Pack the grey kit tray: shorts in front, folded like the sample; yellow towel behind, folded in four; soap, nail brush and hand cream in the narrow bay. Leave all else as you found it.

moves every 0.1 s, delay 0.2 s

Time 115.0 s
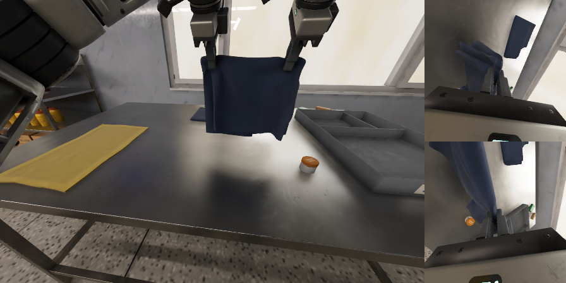C530 R550504355511582556515443581009e577479263 L500503365511582556515443581009e442495301 E510530

hold
hold
hold
hold
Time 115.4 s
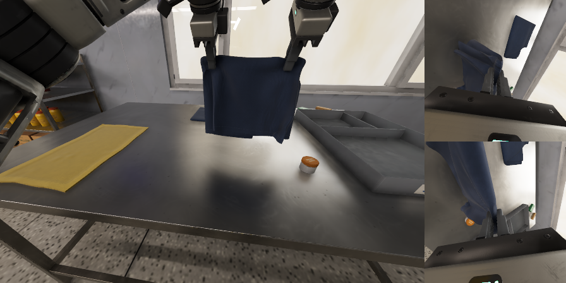C530 R550504355511582556515443581009e577479263 L500503365511582556515443581009e442495301 E510530

hold
hold
hold
hold
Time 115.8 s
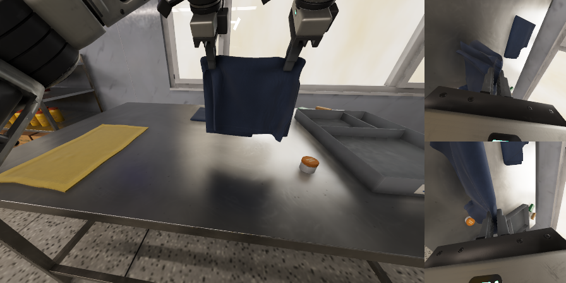C530 R550504355511582556515443581009e577480263 L500503365511582556515443581009e442495301 E510530

hold
hold
hold
hold
